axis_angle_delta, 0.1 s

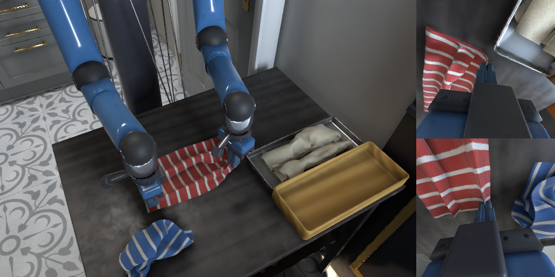R 556 -175 35, 0 0 -100, 100 0 0, 3. L 539 88 29, 0 0 -100, 97 26 0, 3. Base. Camera 1010 -235 790, -58 29 -76, 46 89 -1

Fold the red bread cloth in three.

right position: -1.0 0.0 1.3; rotation: 0.59 0.81 0.01 0.4; gripper: 0.5
left position: -0.6 0.1 0.9; rotation: 0.00 0.01 -1.00 3.8; gripper: 0.5
base: 0.0 0.0 0.0
